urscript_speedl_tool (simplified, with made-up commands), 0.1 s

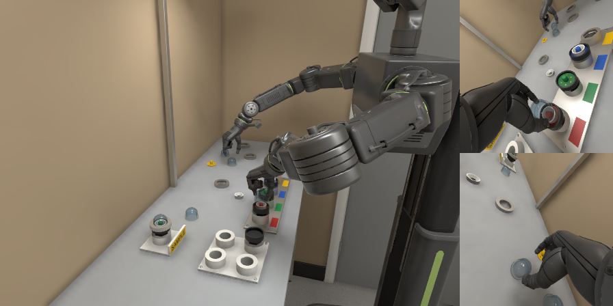R 11 490 1247, 0 100 0, -87 0 -49, 30, tips 12 10 104, 13 68 105, 5 37 62, -8 34 56, -18 33 50. L 96 452 811, 0 100 0, 70 0 -71, 21, tips 12 -16 104, 13 -61 106, 5 -37 54, -8 -36 48, -19 -34 44. Base. Camera 547, 0 37 93, 100 -1 0

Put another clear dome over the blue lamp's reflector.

right: speedl(in_tool([0.000, 0.000, 0.000, 0.00, 0.00, 0.00]), a=5)
right: rq_move(162)
right: set_thumb([0.000, 0.000, 0.000])
right: set_index([0.000, 0.000, 0.000])
right: set_middle([0.000, 0.000, 0.000])
right: set_ring([0.000, 0.000, 0.000])
right: set_little([0.000, 0.000, 0.000])
left: speedl(in_tool([0.000, 0.000, 0.000, 0.00, 0.00, 0.00]), a=5)
left: rq_move(238)
left: set_thumb([0.000, 0.000, 0.000])
left: set_index([0.000, 0.000, 0.000])
left: set_middle([0.000, 0.000, 0.000])
left: set_ring([0.000, 0.000, 0.000])
left: set_little([0.000, 0.000, 0.000])
set_base([0.000, 0.000, 0.00])
